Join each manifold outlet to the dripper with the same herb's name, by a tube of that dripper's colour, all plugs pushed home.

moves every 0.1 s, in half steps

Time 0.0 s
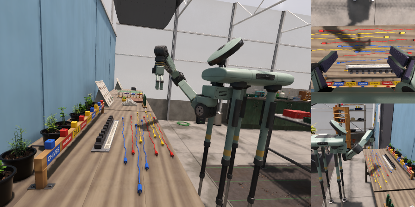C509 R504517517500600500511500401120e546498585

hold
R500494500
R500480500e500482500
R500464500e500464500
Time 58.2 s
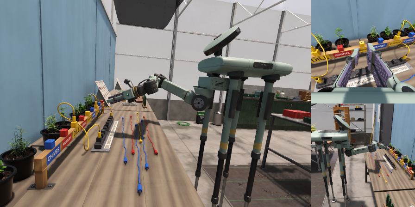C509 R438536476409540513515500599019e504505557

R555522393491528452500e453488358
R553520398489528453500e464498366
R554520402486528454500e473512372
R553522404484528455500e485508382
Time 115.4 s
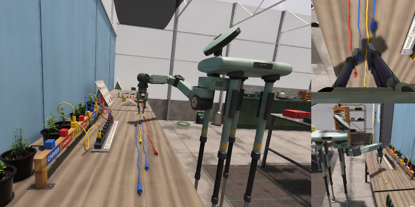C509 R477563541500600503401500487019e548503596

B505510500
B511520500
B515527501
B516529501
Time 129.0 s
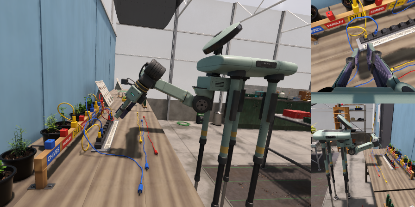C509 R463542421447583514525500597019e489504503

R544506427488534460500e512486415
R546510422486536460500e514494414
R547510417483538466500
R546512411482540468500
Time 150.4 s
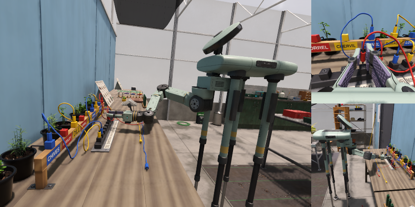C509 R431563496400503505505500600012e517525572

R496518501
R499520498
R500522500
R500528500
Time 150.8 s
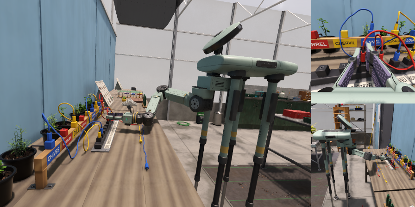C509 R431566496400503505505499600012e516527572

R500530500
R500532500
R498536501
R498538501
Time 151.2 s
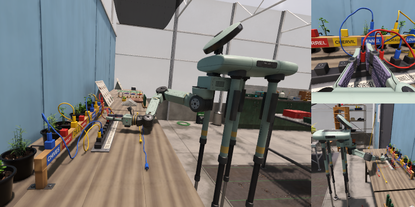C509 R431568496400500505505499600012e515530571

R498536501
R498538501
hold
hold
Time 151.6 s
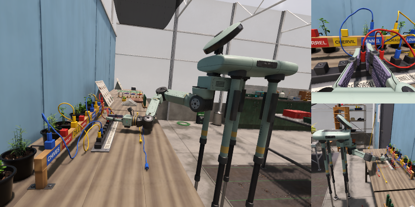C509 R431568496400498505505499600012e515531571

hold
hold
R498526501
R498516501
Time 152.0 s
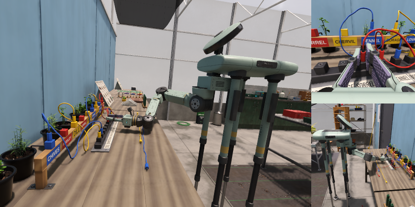C509 R431568496400500505505499600012e515531571

R498506501e503478501
R498496501
R498494501
hold
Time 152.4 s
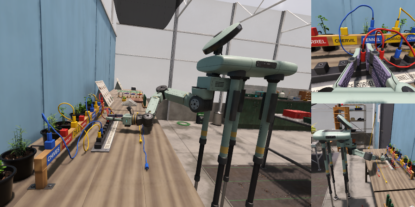C509 R431568496400504505505499600012e516527571

R500494500
hold
R500500500
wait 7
R500500500500500500510
hold
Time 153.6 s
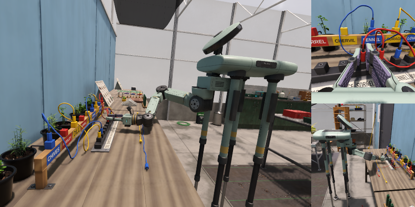C509 R431568496400504505505499600013e516527571

hold
hold
hold
hold
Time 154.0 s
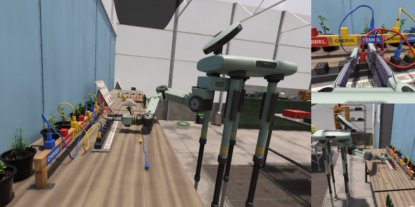C509 R431568496400504505505499600022e516527571

R523494500
R545484501
R543462501499496498497
R523442504499490498500
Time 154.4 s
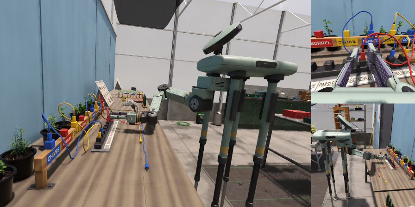C509 R438563496400505503503499600021e519525573

R512424510500474494500
R516420515500458489500e638410563
R521430524502448487500e669434567
R522448526503446486500
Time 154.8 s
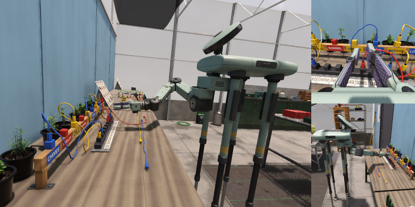C509 R441550499403511480480500598019e542509583

R522462530505444485500
R523470534507444485500
R523476541509446484500
R523482545513446483500
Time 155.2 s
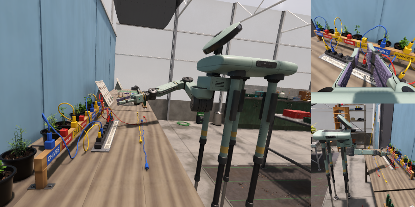C509 R446542506421524443441500581019e567505588

R524486549515448482500
R523490553519448482500
R526492559522450484500
R527496563524452483500
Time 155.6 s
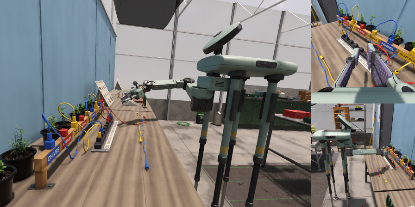C509 R451540515446539426419499559019e570507589

R529498568528454483500
R531502574531454485500
R533504580536458487500e460486489
R534508588538460488500e459500493
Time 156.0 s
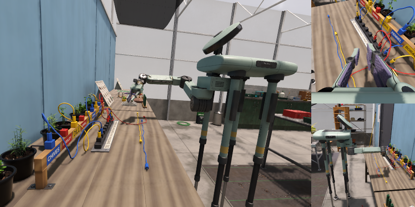C509 R458540530475559424405500531019e563504587

R535512596543462491500e466500493
R535516602546466492500e473500495
R536518606547470496500e485488493
R538522612550472497500e499490496
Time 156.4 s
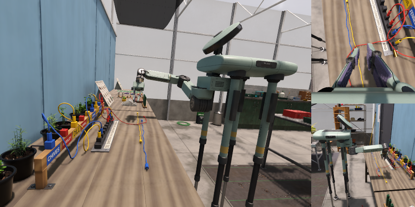C509 R467543553497583445400499505019e559504586

R540526615552476498500e510492498
R539532620554478502500e523486498
R539540620555478504500
R537552614553476504500
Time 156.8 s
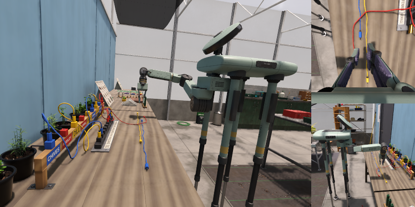C509 R474549573502596474400499491019e563501586

R534574605547474506500e543522514
R527588586537474508500e540546522
R516588556525478506500e528548520
R507572525514488503500
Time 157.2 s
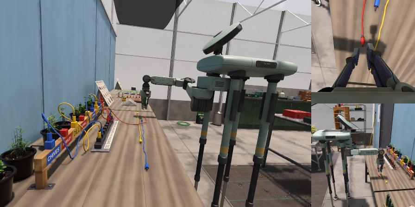C509 R481566591500600501404500473019e571507589

R501546508
R501518502503498501500
hold
hold
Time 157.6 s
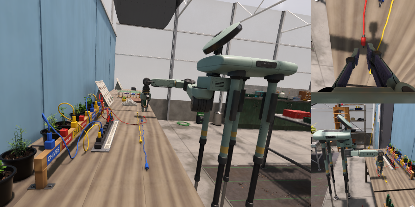C509 R481570592499600503404500472019e572510590

R506532475
R513562453498500501500
R513564459
R505542485
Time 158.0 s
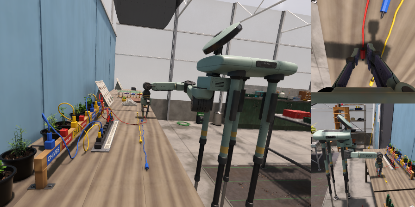C509 R483580585499600502404500472019e573513591

R502524499
R498512501
R500504500
hold
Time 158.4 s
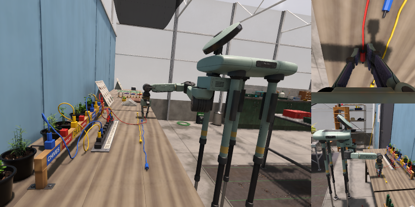C509 R483583585499600502404500472019e573515591

R500500500500500500481
R500500500
hold
hold
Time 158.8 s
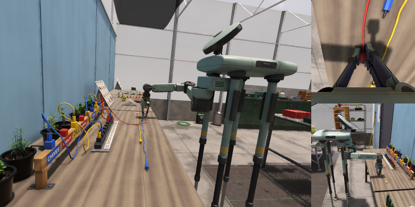C509 R483583585499600502404500472013e573515591

hold
hold
hold
hold
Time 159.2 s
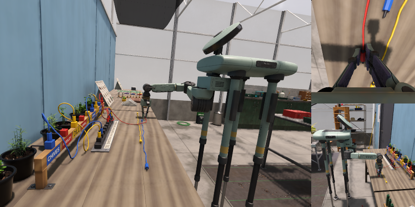C509 R483583585499600502404500472012e573515591

hold
hold
R499472498
R498442494495502498500
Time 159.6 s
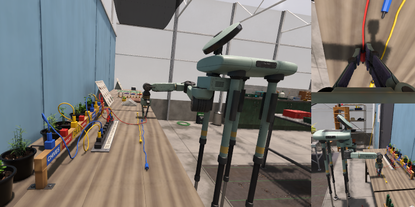C509 R483579585499600502404500472012e573514591

R492406484485508495500
R485388471474512492500
R477388455462518490500
R473402442454520489500
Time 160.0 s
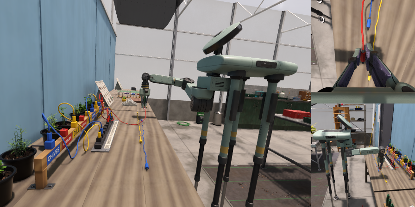C509 R480560580502599486402499480012e568508589

R470420434448522491500
R467432431448522491500
R465442426447524494500
R459448423447524496500e471526502
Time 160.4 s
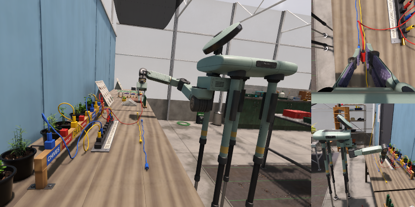C509 R472544564501585448400500498012e560511589

R458452419447524500500e485534505
R457456416448524502500e492540507
R455458410448524504500
R452460409449526506500
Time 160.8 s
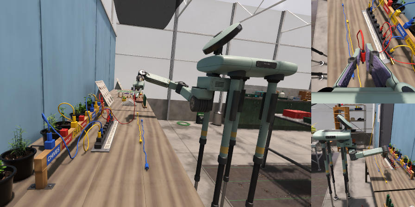C509 R463535547489562422401500514012e557518590

R448462404450528508500
R446462398449528512500
R442464393452530515500e502562506
R440464388455532516500
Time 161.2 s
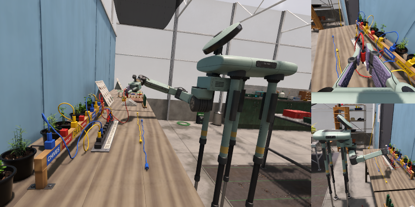C509 R452528529471535411405500531012e557530591

R436466383459532515500
R436470381461534516500
R434474377466536519500
R436476376473536518500
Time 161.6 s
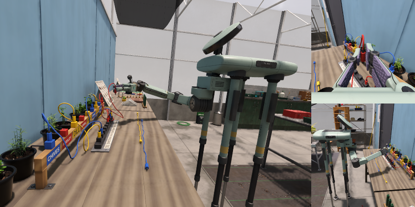C509 R439522505449507415414500552012e551540590

R436482374478536516500
R434488375483538512500
R434496377491540510500e405370449
R436504376498542505500e392340420
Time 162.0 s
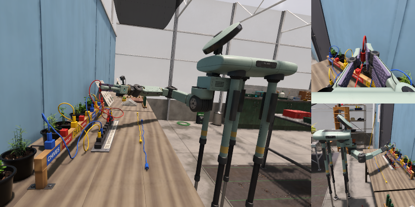C509 R422519477426491433433501574012e535527584

R439524384502546499500e387342388
R442548391506548494500e385386371
R454578413510542488500e397446380
R467602439512532485500e418492402
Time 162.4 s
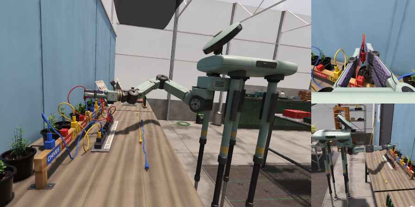C509 R411531457410498457457501590012e511506561

R481598466507520489500
R493578486504510494500
R499544496
hold
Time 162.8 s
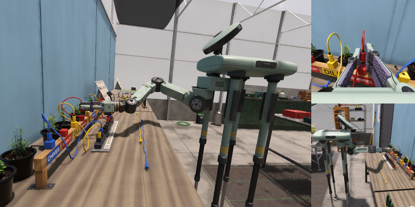C509 R409544454407503463463500593012e503511553

hold
hold
R501506497503500501500
R501512497
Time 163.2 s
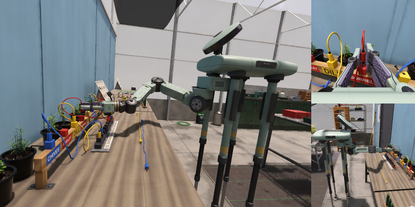C509 R409545454407503463463499593012e503511553

R501518497503500501500
R500520500
R500524500
R499526498
